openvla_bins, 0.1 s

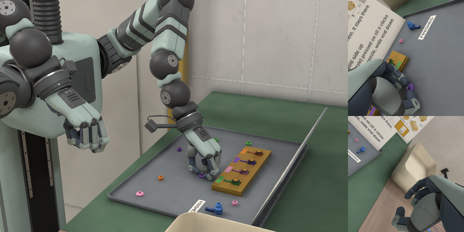R -153 63 871, 2 93 37, 83 18 -52, 10, tips 14 23 90, 14 56 92, 6 36 62, -8 34 55. L 67 141 1136, 1 93 36, -72 -24 65, 6, tips 14 -25 90, 15 -50 92, 5 -36 62, -8 -34 55. Base. Camera 549, -1 -93 -36

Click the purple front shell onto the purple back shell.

128 128 128 128 128 128 33 128 128 128 128 128 128 128 128 128 128 128 128 128 126 128 128 128 128 0 129 127 128 129 129 128 128 128 128 128 128 127 128 128 128
